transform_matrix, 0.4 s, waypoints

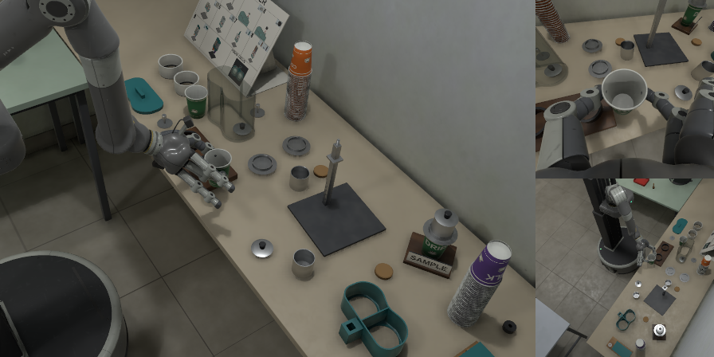R 569 -240 135, 78 -28 -56, -33 -94 1, 59, tips 0 -44 176, 30 120 161, 0 39 178, -30 120 161. Base. Camera 2 -1152 1217, 44 53 -73, 81 -58 6
matrix: 0.528 -0.334 0.781 0.569 -0.182 -0.943 -0.280 -0.240 0.829 0.006 -0.559 0.135; gripper: 0.059; thumb: 0.000 -0.044 0.176; index: 0.030 0.120 0.161; middle: 0.000 0.039 0.178; ring: -0.030 0.120 0.161
base: 0.000 0.000 0.000

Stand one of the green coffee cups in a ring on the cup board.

matrix: 0.538 -0.281 0.795 0.589 -0.152 -0.960 -0.237 -0.168 0.829 0.006 -0.559 0.139; gripper: 0.057; thumb: 0.000 -0.043 0.176; index: 0.030 0.121 0.160; middle: 0.000 0.038 0.178; ring: -0.030 0.121 0.160
